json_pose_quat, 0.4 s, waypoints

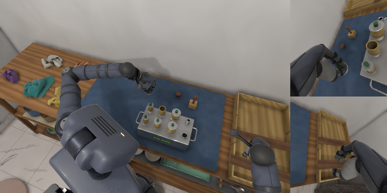R 510 -370 269, 0 -1 -100, 99 -17 0, 25, tips 14 27 124, 24 67 125, 7 66 125, -10 41 66, -22 39 59. L 512 192 246, 0 0 -100, -91 41 0, 5, tips 15 -35 124, 24 -54 125, 6 -57 126, -10 -42 56, -22 -42 51. Base. Camera 32 -200 1029, 45 39 -81, 65 -76 -1
{"right": {"position": [0.510, -0.370, 0.269], "rotation": [0.003, 0.765, 0.644, -0.001], "gripper": 0.025, "thumb": [0.014, 0.027, 0.124], "index": [0.024, 0.067, 0.125], "middle": [0.007, 0.066, 0.125], "ring": [-0.010, 0.041, 0.066], "little": [-0.022, 0.039, 0.059]}, "left": {"position": [0.512, 0.192, 0.246], "rotation": [0.001, -0.542, 0.840, 0.000], "gripper": 0.005, "thumb": [0.015, -0.035, 0.124], "index": [0.024, -0.054, 0.125], "middle": [0.006, -0.057, 0.126], "ring": [-0.010, -0.042, 0.056], "little": [-0.022, -0.042, 0.051]}, "base": [0.000, 0.000, 0.000]}

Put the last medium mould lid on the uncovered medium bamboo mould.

{"right": {"position": [0.511, -0.370, 0.269], "thumb": [0.015, 0.027, 0.125], "little": [-0.022, 0.039, 0.058]}, "left": {"position": [0.497, 0.101, 0.246], "rotation": [-0.002, -0.488, 0.873, -0.001], "gripper": 0.000, "thumb": [0.014, -0.045, 0.121], "index": [0.023, -0.050, 0.124], "middle": [0.006, -0.050, 0.123], "ring": [-0.010, -0.043, 0.056], "little": [-0.021, -0.041, 0.052]}}
